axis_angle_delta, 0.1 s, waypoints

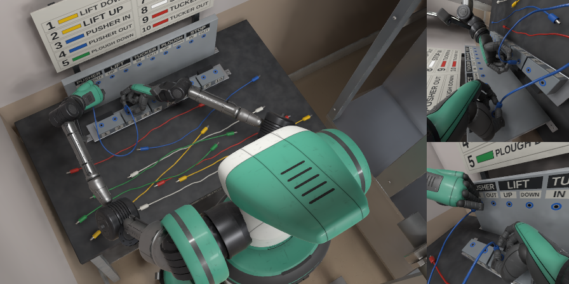R 589 129 78, -12 73 -67, 98 17 1, 0, tips 18 38 107, 18 60 108, 6 45 62, -10 44 56, -22 42 51. L 662 226 144, 67 5 -74, -1 100 5, 0, tips 18 -37 107, 18 -60 107, 6 -44 63, -10 -43 56, -22 -42 51. Base. Camera -141 326 1492, 31 -26 -91, -51 -86 7

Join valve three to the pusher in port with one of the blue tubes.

right position: 0.0 -0.3 -0.1; rotation: -0.26 0.97 0.00 0.8; gripper: 0.1; thumb: 0.3 1.8 -1.2; index: 0.3 -1.7 -1.1; middle: 0.0 0.0 0.0; ring: 0.0 0.0 -0.1; little: 0.0 0.0 0.0
left position: 0.2 -0.1 0.1; rotation: 0.97 -0.22 -0.05 0.2; thumb: 0.3 -2.2 -1.7; index: 0.5 2.1 -1.4; middle: 0.0 0.0 0.1; ring: 0.0 0.0 0.0; little: 0.1 0.1 0.0
base: 0.0 0.0 0.0
